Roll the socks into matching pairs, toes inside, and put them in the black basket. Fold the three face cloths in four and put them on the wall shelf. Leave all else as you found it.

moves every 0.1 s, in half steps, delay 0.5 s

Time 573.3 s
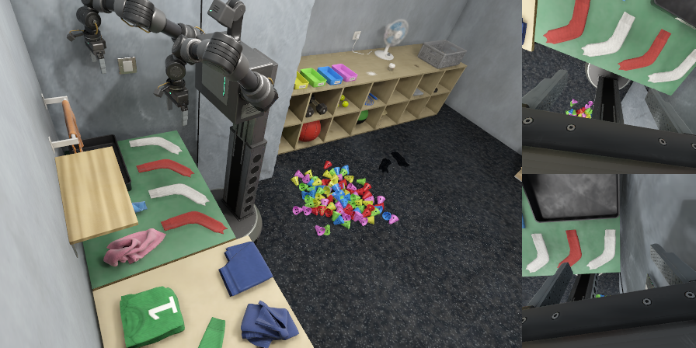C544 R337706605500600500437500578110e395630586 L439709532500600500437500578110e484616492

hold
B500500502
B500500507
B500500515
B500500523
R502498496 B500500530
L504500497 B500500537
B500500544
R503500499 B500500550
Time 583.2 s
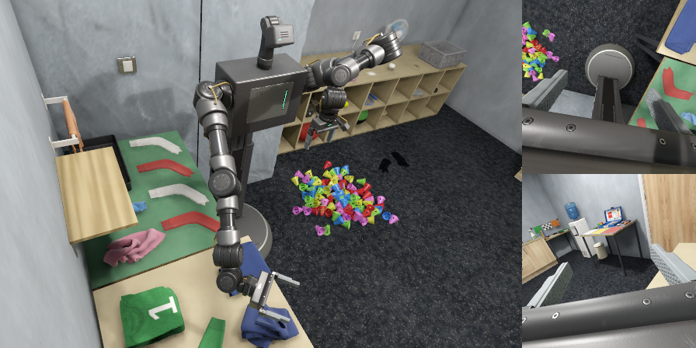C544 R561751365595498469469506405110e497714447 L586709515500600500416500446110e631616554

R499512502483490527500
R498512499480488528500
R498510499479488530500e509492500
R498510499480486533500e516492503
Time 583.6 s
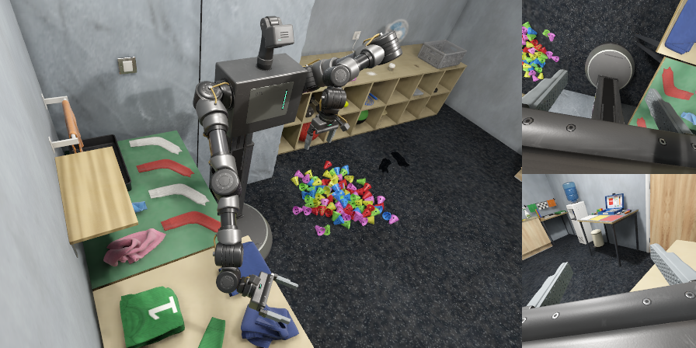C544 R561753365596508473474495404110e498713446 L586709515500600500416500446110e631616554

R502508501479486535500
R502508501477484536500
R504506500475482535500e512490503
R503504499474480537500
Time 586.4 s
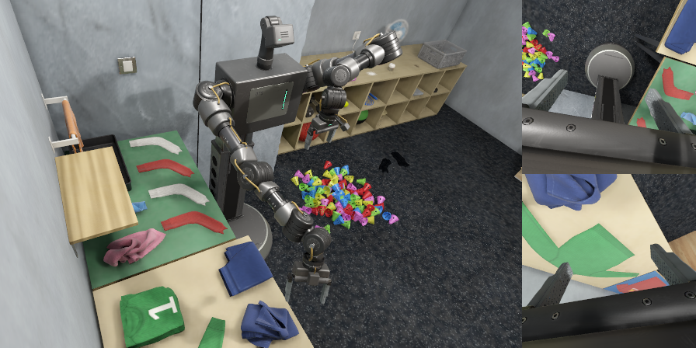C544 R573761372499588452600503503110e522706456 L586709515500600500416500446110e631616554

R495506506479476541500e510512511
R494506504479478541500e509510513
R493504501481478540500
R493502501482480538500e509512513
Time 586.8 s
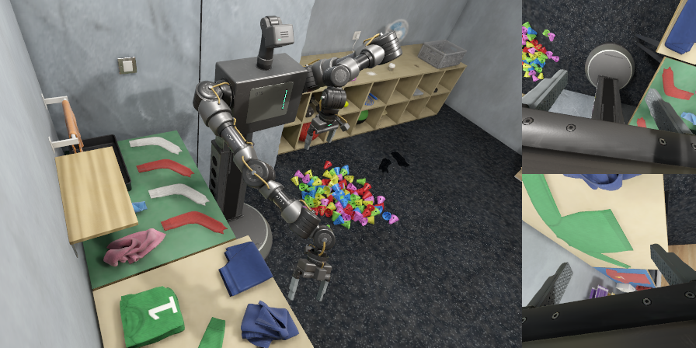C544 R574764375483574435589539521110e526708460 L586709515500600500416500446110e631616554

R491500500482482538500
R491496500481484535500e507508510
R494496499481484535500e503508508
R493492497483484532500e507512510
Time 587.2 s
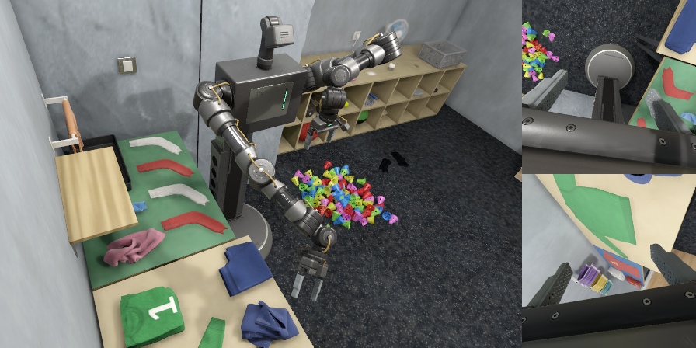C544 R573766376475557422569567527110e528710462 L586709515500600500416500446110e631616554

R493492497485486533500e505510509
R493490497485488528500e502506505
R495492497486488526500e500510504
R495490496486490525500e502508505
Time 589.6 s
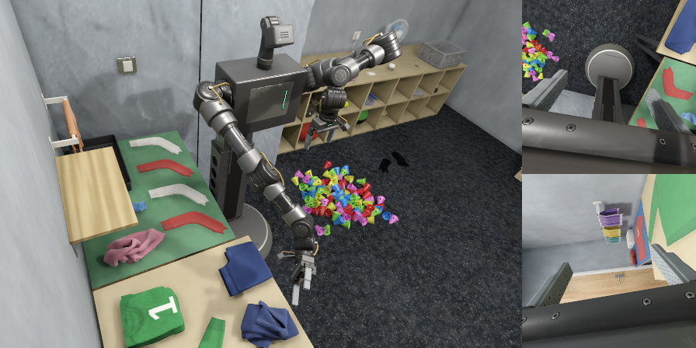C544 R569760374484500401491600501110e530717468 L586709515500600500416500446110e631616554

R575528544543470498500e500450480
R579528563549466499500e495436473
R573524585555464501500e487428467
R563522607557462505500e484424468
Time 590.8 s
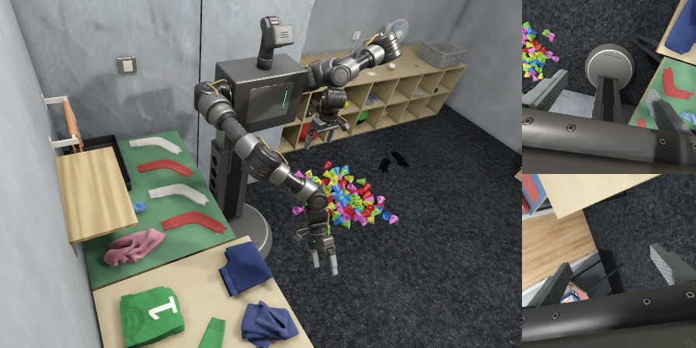C544 R598771411529573438468568566110e525688455 L586709515500600500416500446110e631616554

R407462605530480530500e475442497
R414466586525484527500e481450502
R426470565519488525500
R443478546516490518500
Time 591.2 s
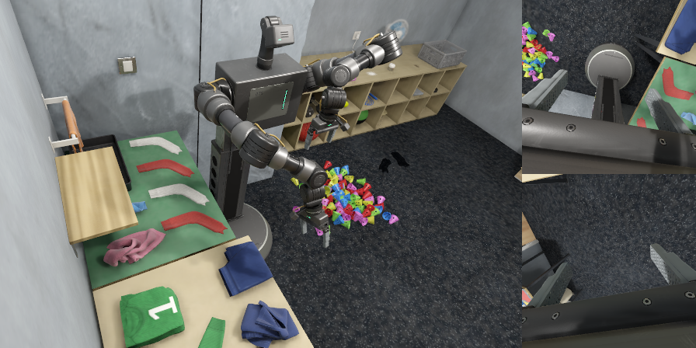C544 R588766442524593474443535574110e520671452 L586709515500600500416500446110e631616554

R464486530510494511500
R483492512
R494498504501500503500
R500500500
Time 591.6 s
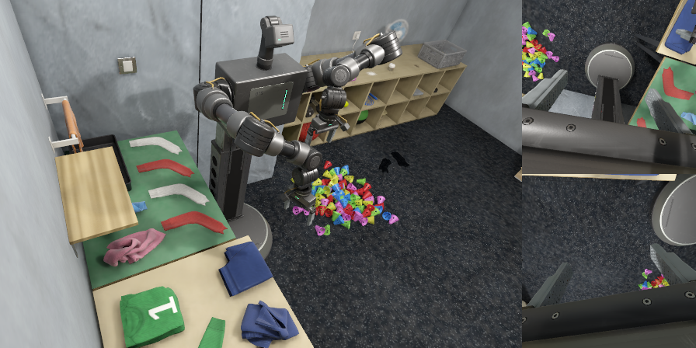C544 R571759462507600494429509570110e515659451 L586709515500600500416500446110e631616554

hold
hold
hold
B500500496
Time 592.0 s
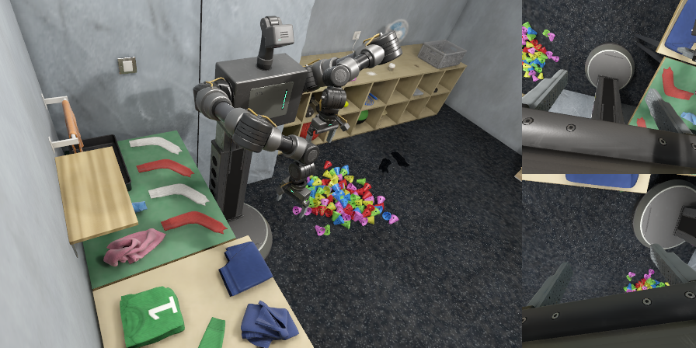C544 R564756467501600500426500568110e513656451 L586709515500600500416500446110e631616554

B500500491
B500500484
B500500478
B500500471
R496500498 B500500466
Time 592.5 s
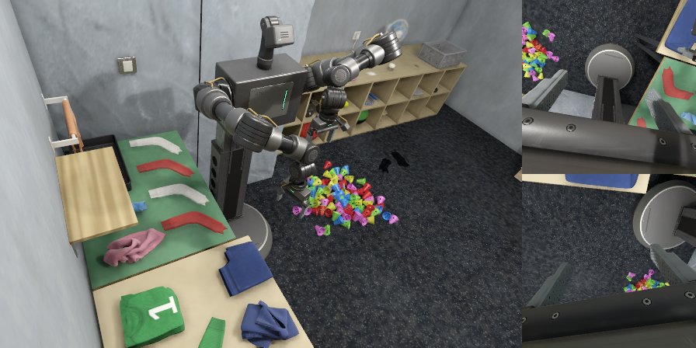C544 R564756467500600500427500568110e513656451 L586709515500600500416500446110e631616554

L498500499 B500500461
L498500499 B500500456
B500500450
B500500445
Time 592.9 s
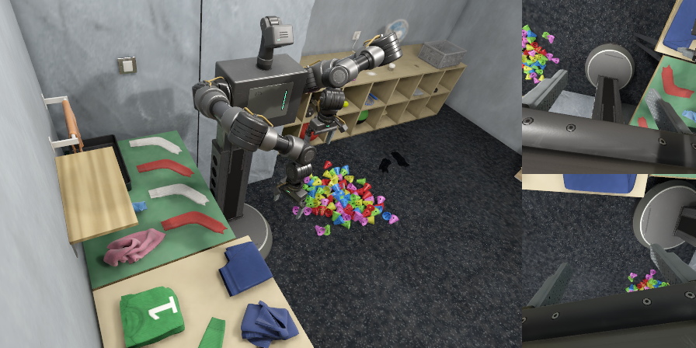C544 R560756465500600500429500571110e508656451 L584709512500600500414500450110e630616550

B500500440
B500500437
B500500433
L497498501 B500500429
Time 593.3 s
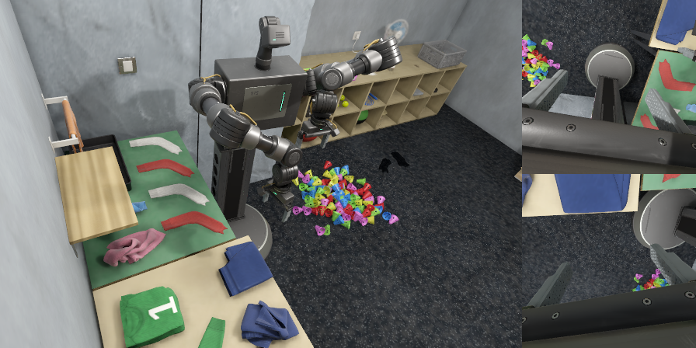C544 R546756461500600500438500578110e493656453 L575709505500600500408500460110e625616537

B500500425
R497500501 B500500422
B500500419
B500500417
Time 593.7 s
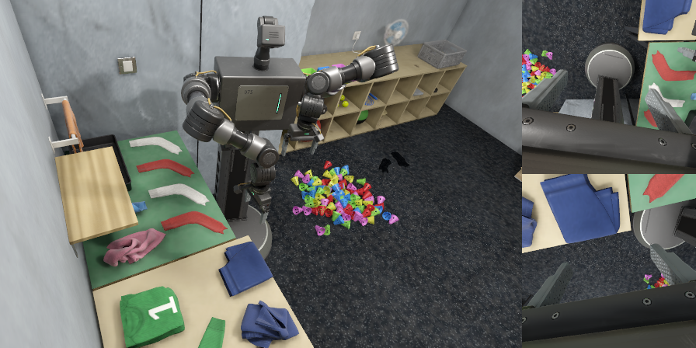C544 R525756457500600500452500588110e472656458 L561709496500600500403500476110e616616519

B500500414
L499500502 B500500414
B500500413
B500500410
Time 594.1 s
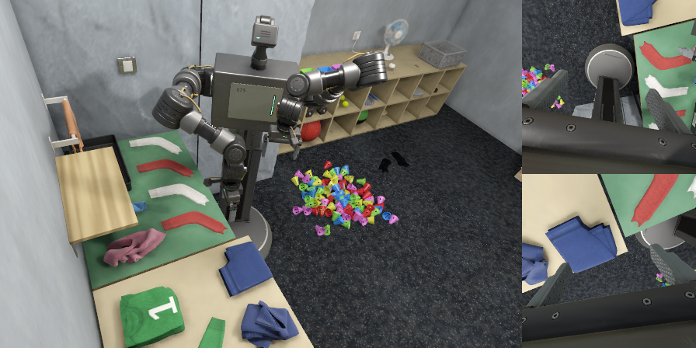C544 R498756458500600500472500596110e446656471 L542709488500600500400500498110e600616499

B500500412
B500500411
B500500412
B500500412
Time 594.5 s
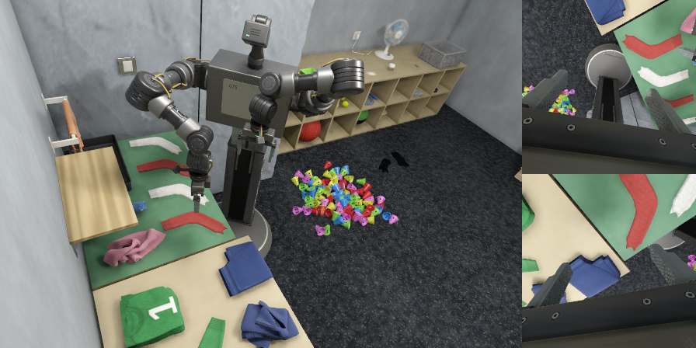C544 R468757466500600500496500600110e421656491 L518709484500600500402500522110e578616480

B500500415
B500500416
B500500418
B500500420
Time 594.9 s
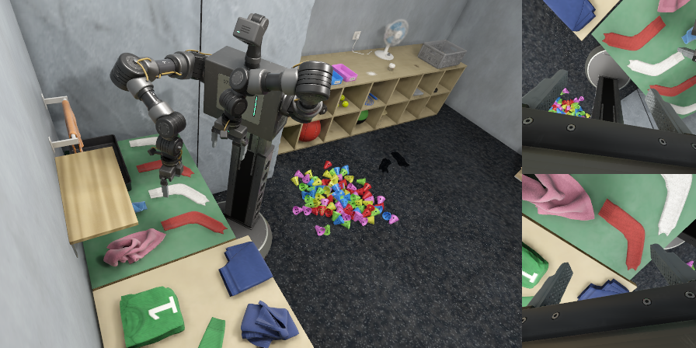C544 R440757482500600500522500597110e401656519 L493709487500600500411500547110e549616468

B500500423
B500500428
B500500430
B500500435
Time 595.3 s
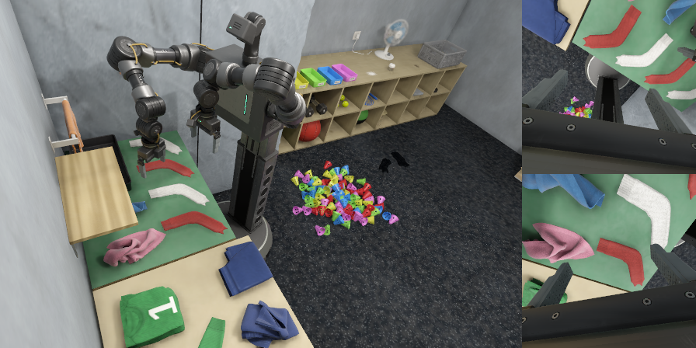C544 R418757504500600500546500589110e389656549 L470709496500600500426500567110e520616463

R503498499 B500500439
L501500498 B500500444
B500500449
R501500498 B500500454
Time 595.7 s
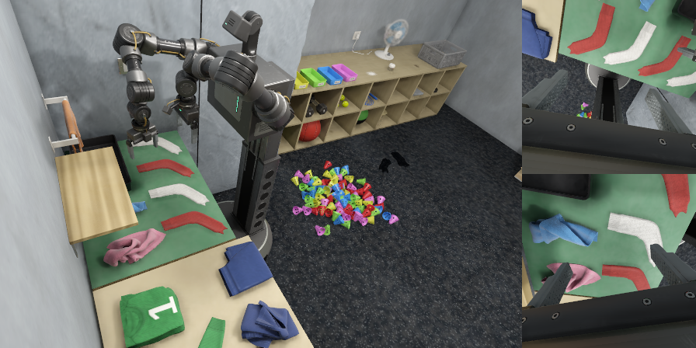C544 R403757528500600500565500576110e385656579 L452709508500600500443500582110e493616465

B500500459
B500500464
B500500470
L503500499 B500500476
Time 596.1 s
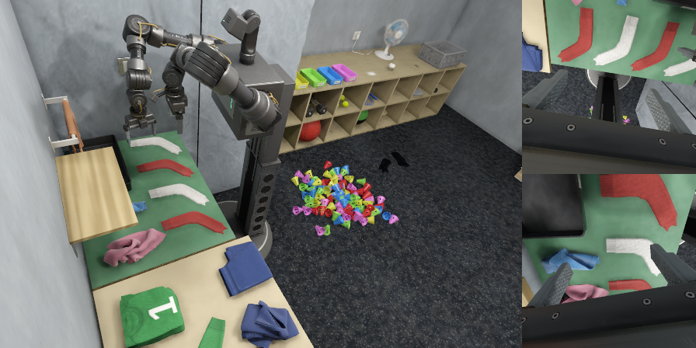C544 R395756550500600500578500563110e387656602 L440709521500600500459500591110e472616471

B500500482
R502500496 B500500488
B500500494
hold
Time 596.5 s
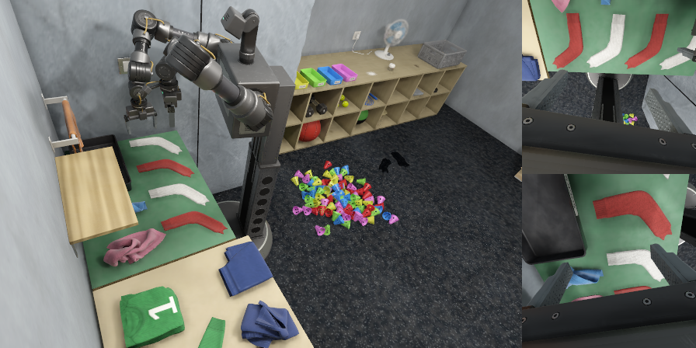C544 R392756564500600500585500553110e391656618 L433709531500600500470500596110e459616477

hold
L501500498
hold
hold
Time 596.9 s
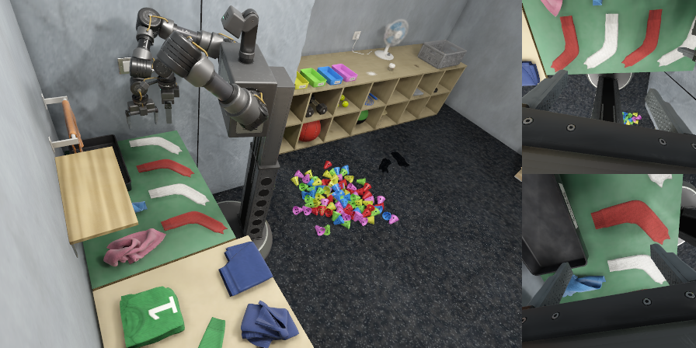C544 R392756571500600500588500548110e393656625 L430709535500600500476500597110e453616480

hold
R500504500 L500504500
R500516500e500516500 L500516500e500516500
R500532500e500532500 L500532500e500532500
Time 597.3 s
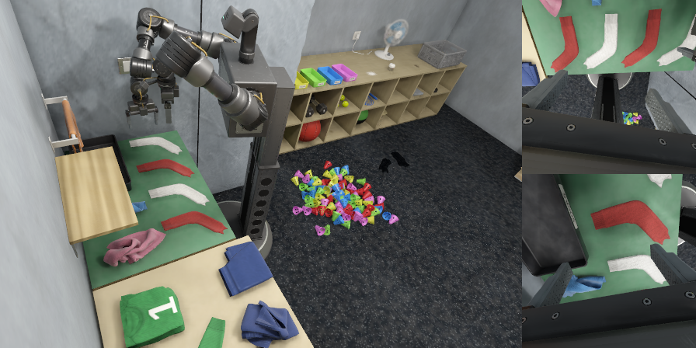C544 R392756571500600500588500548110e393656625 L430709535500600500476500597110e453616480

R500546500e500546500 L500546500e500546500
R500554500e498552499 L500554500e496550500
R500554500e498552499 L500554500e496550500
R500548500e500548500 L500548500e497548501
R500542500e500544500 L500542500e500544500
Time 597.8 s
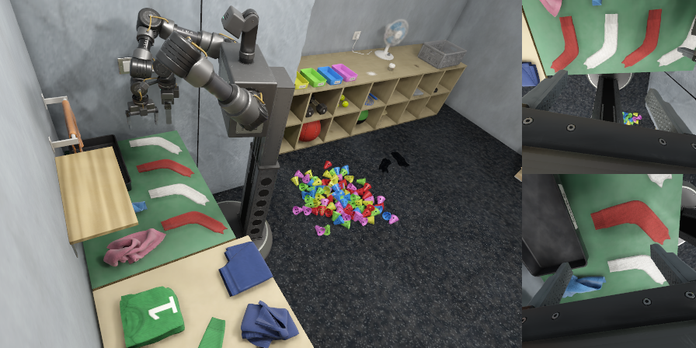C544 R392758571500600500588500548110e393657625 L430710535500600500476500597110e453617480

R502542501e500542500 L502542501e500544500
R502542501e500542500 L502542501e500542500
R500542500e500542500 L500542500e502542501
R500542500e500542500 L500542500e502542501
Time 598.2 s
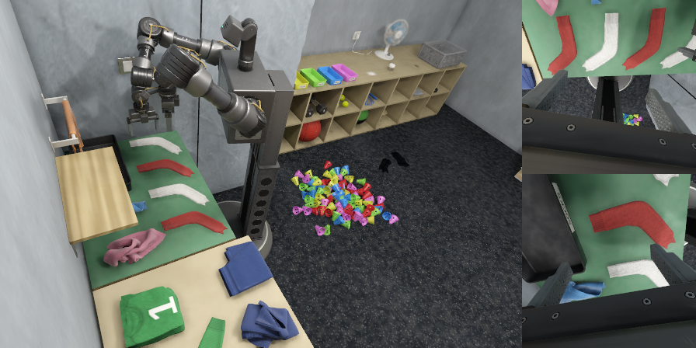C544 R392768571500600500588500548110e393667624 L430721535500600500476500597110e452627480

R500544500e500544500 L500544500e500544500
R500542500e500542500 L500542500e500544500
R500536500e502540501 L500538500e504542500
R500526500e504532502 L500526500e509534500
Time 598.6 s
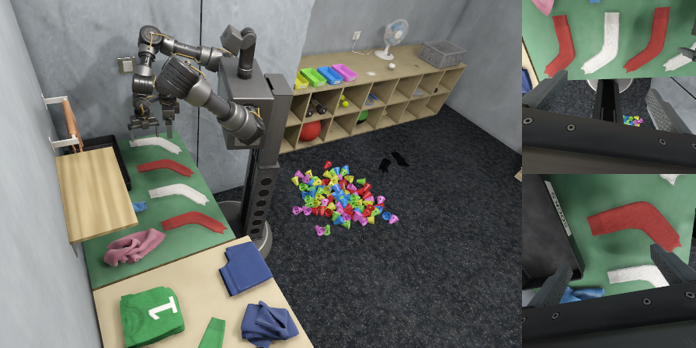C544 R392777572500600500588500548110e393676624 L430729535500600500476500597110e452636480

L500512500
L502502501
R502500501
hold
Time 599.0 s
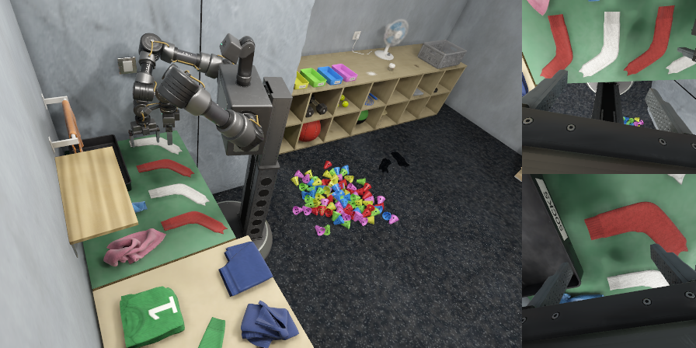C544 R392786571500600500588500548110e393684624 L430738535500600500476500597110e452645480

hold
hold
R498504499500500500493 L501508503500496500493
R498506499500500500487 L505514509500492500487
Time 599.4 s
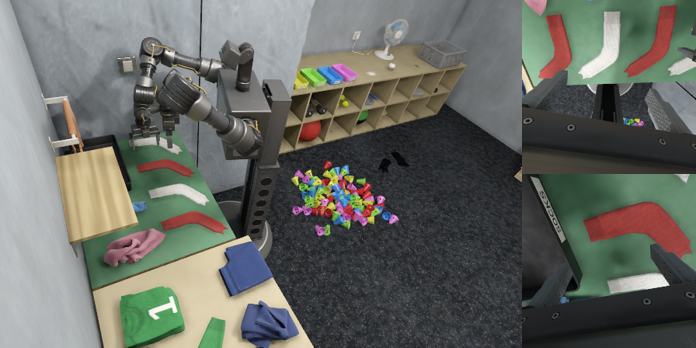C544 R392788571500600500588500548110e393688625 L430741535500600500476500597110e453649480

R497510501 L507528519500484500500
R495514502500500500493 L508540526500478500484
R493520501 L511556534500472500500
R491524500500498500493 L511564538500466500493
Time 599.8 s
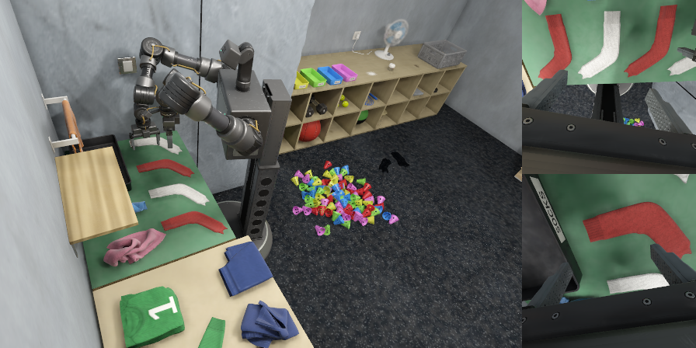C544 R392789571500600500588500548110e393688625 L430741535500600500476500597110e453649480

R491526500 L513574543500462500500
R491528500500500500493 L516578547500460500493e447546561
R489530499500500500500 L517584550500460500500e446552568
R489534499500498500494 L516588551500460500494e447560572
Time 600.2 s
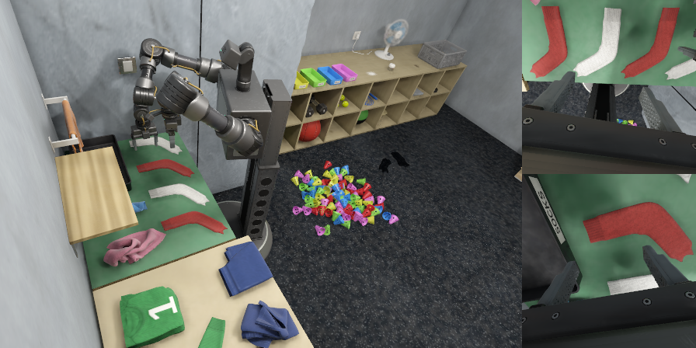C544 R391791571500600500588500548090e393690625 L431746538500600500467500594090e449651483

R491534500 L516592551500460500500e447570572
R492534498500500500493 L515592549502462501493e454574571
R492536498500500500500 L514590546502466501500
R492536498500498500494 L514586542502470501494
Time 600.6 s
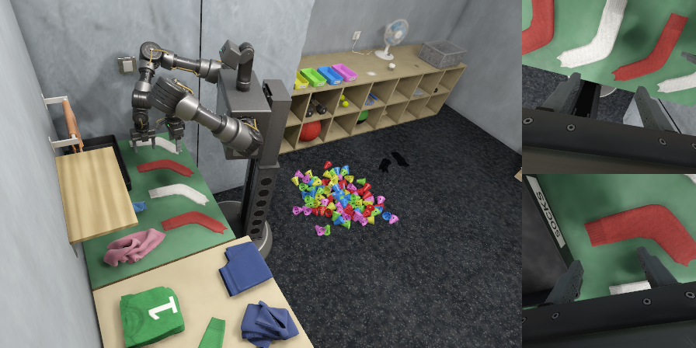C544 R389796572500600500588500548076e392693624 L434761547500600500444500583076e439660493

R495536497 L514586537500476500500
R495536497499498502494 L511586534500482500494
R496540498 L510592531500486500500e479598541
R496546498500498500495 L508598530500486500495e479624526
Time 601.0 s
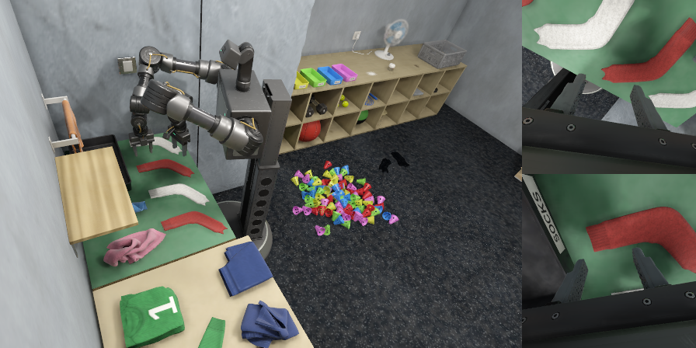C544 R387802571500600500587500549063e391698622 L437779557500600500424501565063e428673508

R497546496 L509598528501488503500e484636515
R497544496500498500494 L508590526501490503494e495630511
R498536499 L507572519500494500500e501604503
R500526500 L505550513500496500500e504578500
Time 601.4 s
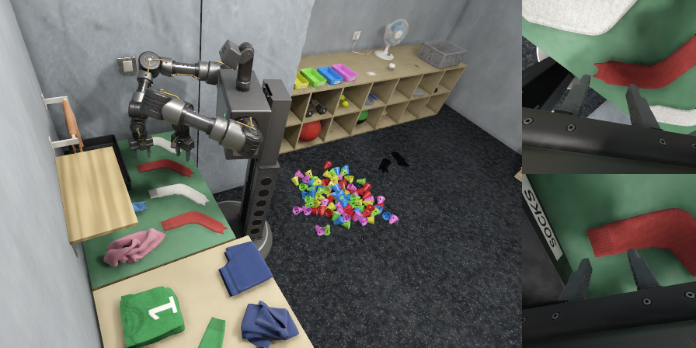C544 R386810571500600500587500550051e391704621 L439796565501600500414501551051e422689519

L501522507e503540495
R500504500
hold
L501500498
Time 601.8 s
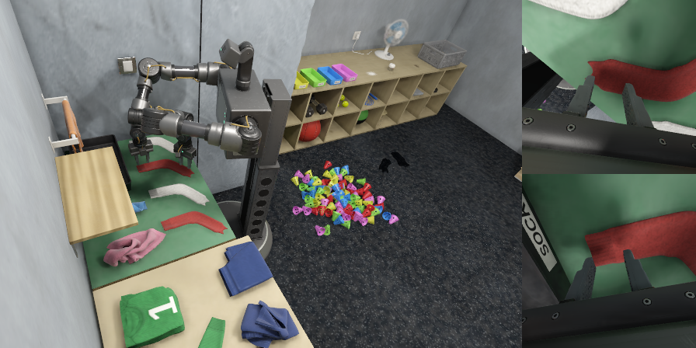C544 R385819570500600500586500551040e391711618 L441815570500600500410500543040e419714523

hold
R500500500 L500502500
R500504500 L500506500
R502510501 L499510502
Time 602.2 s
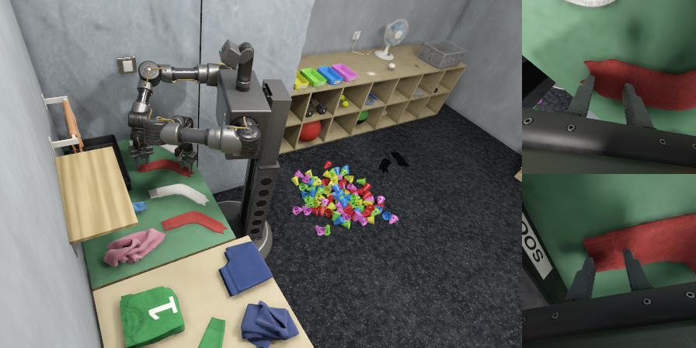C544 R385822571500600500586500551040e391713618 L441822572500600500409500541040e420725523

R502516501 L497516501
R502520501 L497520501
R502522501 L497520501
R502518501 L499518502
R502512501 L499514502
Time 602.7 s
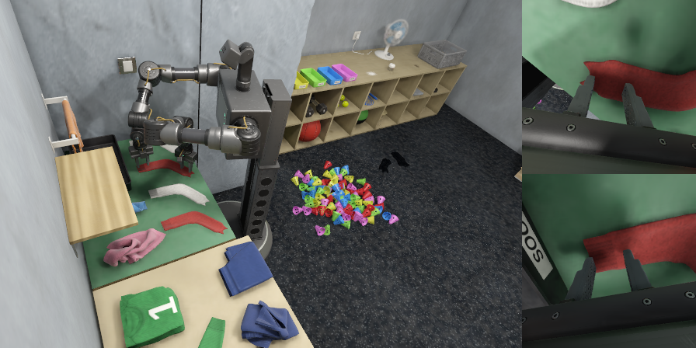C544 R385822571500600500586500551040e391714618 L441822572500600500409500541040e420725523

R502508501
L500504500
hold
hold
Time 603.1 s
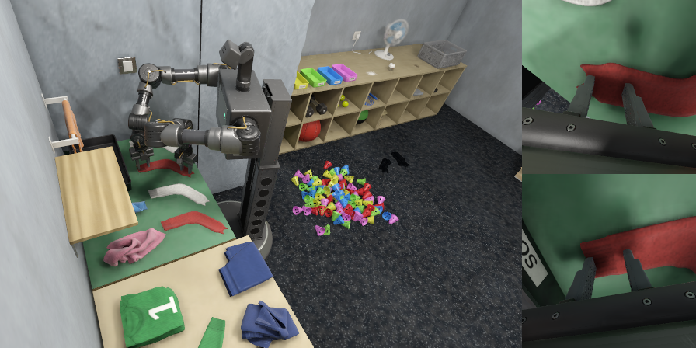C544 R385826571500600500586500551040e391717617 L441826572500600500409500541040e420728523

R502504501500500500494 L500504500500500500494
hold
hold
hold
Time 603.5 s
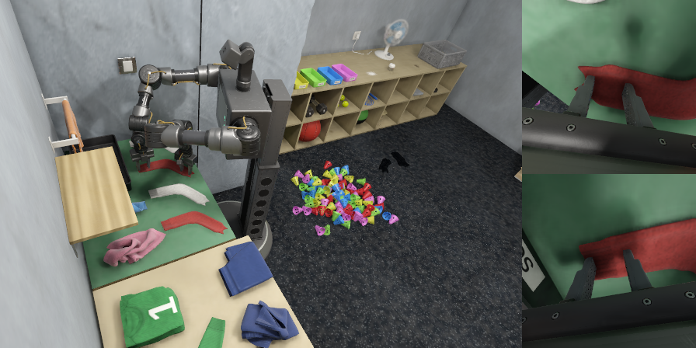C544 R385828571500600500586500551040e391718617 L441828572500600500409500541040e421729523

R500504500501500498495 L500504500501500498495
hold
hold
R500504500500500500500
R500504500500500500495 L500504500498500499495
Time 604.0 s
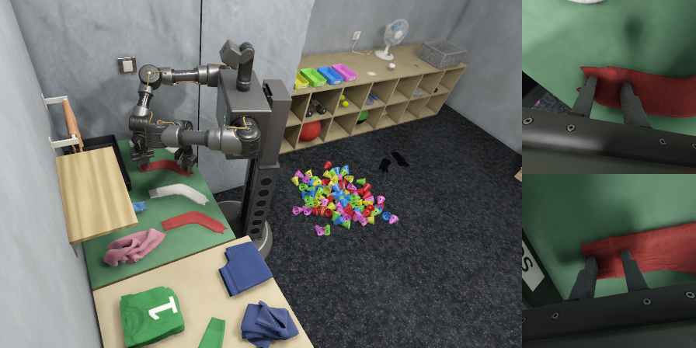C544 R385828571499600500586501551034e391718617 L441828572500600500409500541035e421729523

hold
hold
hold
R502504501500500500495 L500504500500500500494
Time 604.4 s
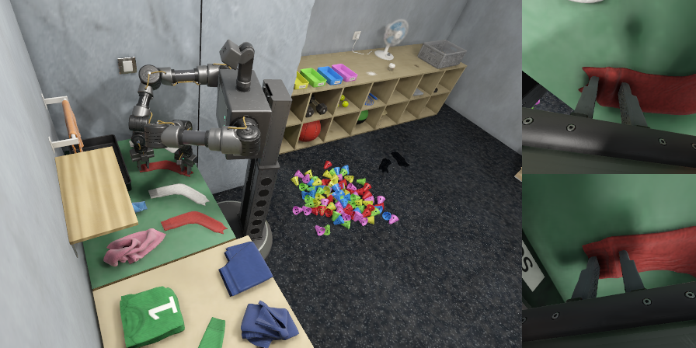C544 R385828571500600500586500551029e391718617 L441828572500600500409500541030e421729523

hold
hold
hold
R500504500501500498494 L501504498500500500495
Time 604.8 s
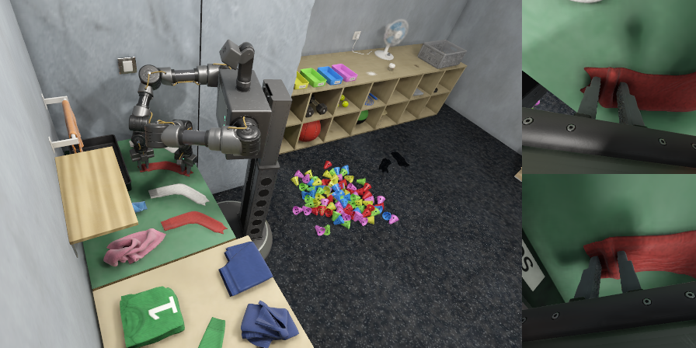C544 R385828571500600500586500551024e391718617 L441828573500600500409500541025e421729523

hold
R499504502500500500500
hold
R499504502500500500496 L501504498501500498496
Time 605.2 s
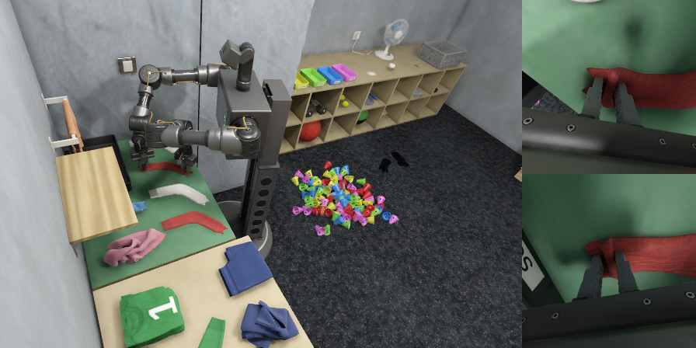C544 R385828571500600500586500551019e391718617 L440828573500600500409500541019e421729524

hold
hold
hold
R500504500500500500497 L500504500498500499496
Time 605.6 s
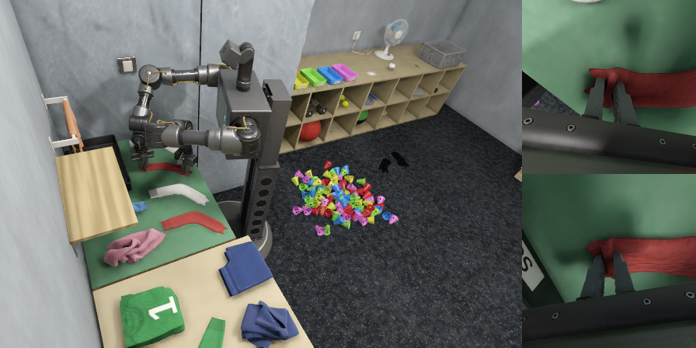C544 R385828571500600500586500551014e391718617 L441828573499600500409499541014e421729523

R500504500500500500497
L501504498500500500503
hold
L501504498500500500495
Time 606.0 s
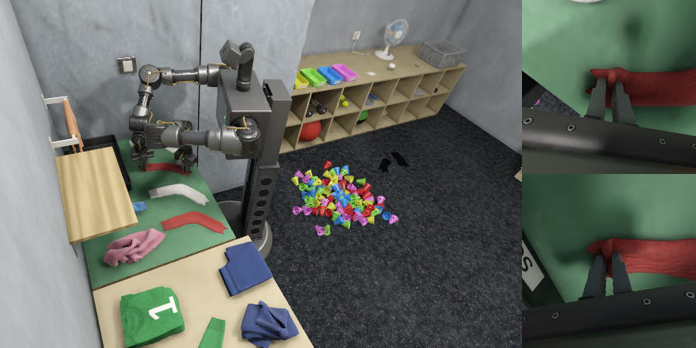C544 R385828571500600500586500551010e391718617 L441828573500600501409500541011e421729523

hold
hold
hold
hold
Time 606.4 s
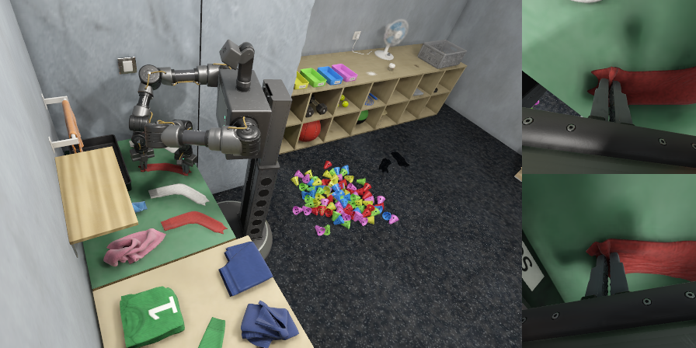C544 R386828571500600500586500551005e391718617 L441828573500600500409499541005e421729523

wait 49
R500494500 L498492499
R502480501 L498478499
R502458501500500500495 L496460498
R504442500 L498444499
R504434500 L496436500
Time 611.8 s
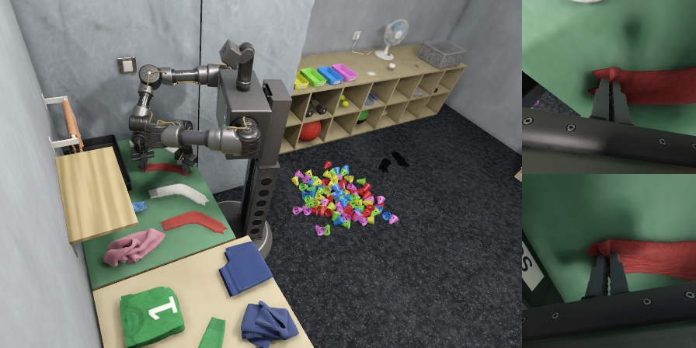C544 R386828571500600500586500551005e391718617 L441828573499600500409499541003e421729523

R506438501 L496436500
R504450500 L496450500
R503464499 L497464501
R500482500 L500482500
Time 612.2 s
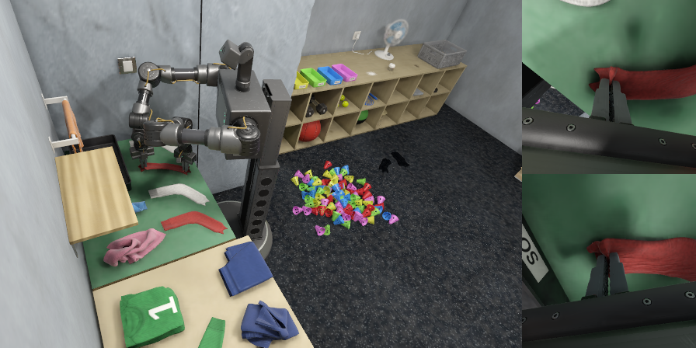C544 R386822571500600500586500551005e391715618 L440822572500600500409499541003e420726523

hold
hold
R500500500
hold
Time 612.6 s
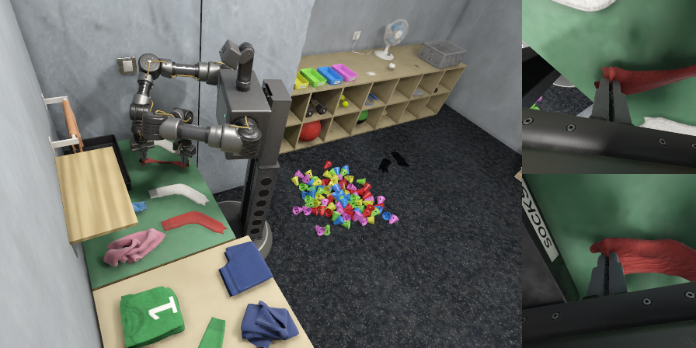C544 R387811571500600500586500551003e391706621 L439811572499600500409499541003e419716522

hold
B500500501
B500500509
B500500521
R501500498 B500500534
R502500496 B500500545
R502500496 B500500555
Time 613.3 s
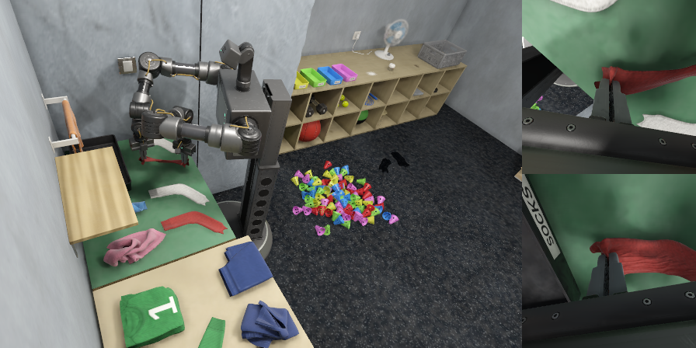C544 R387809571500600500586500551003e391704621 L439809572500600500409500541003e419714522

R502500496 L501500498 B500500564
L501500498 B500500571
B500500576
B500500579
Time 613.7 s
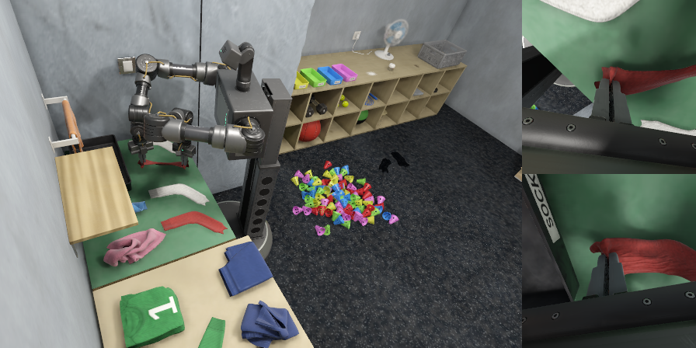C544 R388809562500600500582500557003e389704614 L440809567500600500406500535003e423714517

L501500498500498500500 B500500580
B500500580
B500500576
B500500571
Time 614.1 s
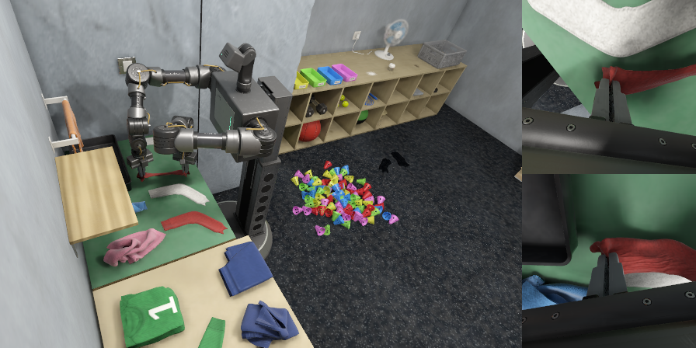C544 R394809538500600500570500572003e385704591 L444809553500600500401500516003e436714501

L501498503 B500500564
B500500557
B500500547
L499500502 B500500536
